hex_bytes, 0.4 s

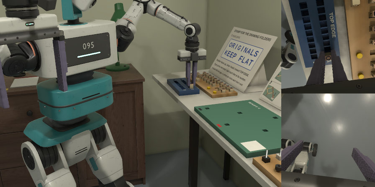R -240 212 633, 0 100 0, -70 0 -71, 128. L 234 451 1429, -1 100 0, 98 0 19, 16. Base. Camera 500, -1 33 94, 100 3 0

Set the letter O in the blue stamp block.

800800800800800800000801800874800800800FFF800800800
